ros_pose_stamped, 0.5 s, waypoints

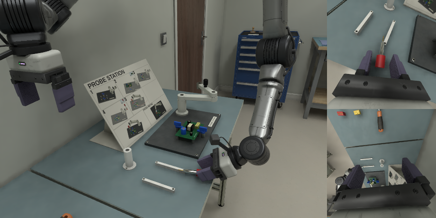R 562 -163 345, 0 0 -100, 0 -100 0, 94. L 313 129 29, 16 -84 -52, -98 -19 0, 46. Base. Camera 857 232 523, -83 -35 -44, -37 93 -4
right_pose: {position: {x: 0.5622, y: -0.1626, z: 0.3454}, orientation: {x: 1.000, y: 0.000, z: 0.000, w: 0.000}}
right_gripper: {position: 0.0940}
left_pose: {position: {x: 0.3129, y: 0.1291, z: 0.0293}, orientation: {x: 0.673, y: -0.554, z: 0.378, w: 0.313}}
left_gripper: {position: 0.0459}
base: {forward: 0.0000, left: 0.0000, turn_left: 0.000}

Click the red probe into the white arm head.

right_pose: {position: {x: 0.5624, y: -0.1626, z: 0.3455}, orientation: {x: 1.000, y: 0.000, z: 0.000, w: 0.000}}
left_pose: {position: {x: 0.3132, y: 0.1290, z: 0.0243}, orientation: {x: 0.673, y: -0.555, z: 0.377, w: 0.312}}
left_gripper: {position: 0.0059}
base: {forward: -0.0001, left: 0.0000, turn_left: 0.000}
